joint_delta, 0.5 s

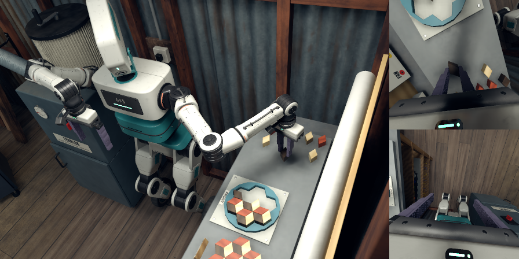R joints 134 3 -95 77 -47 97 -106, 370 42 1174, 0 0 -100, 0 -100 0, 128. L joints 92 48 79 98 -93 -98 16, 4 667 966, -1 0 -100, -30 -95 0, 30. Torso joints 343. Base. Camera 877 923 2073, -55 -43 -71, -47 87 -16

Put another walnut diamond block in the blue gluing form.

L484358506488510485869491 B500500500
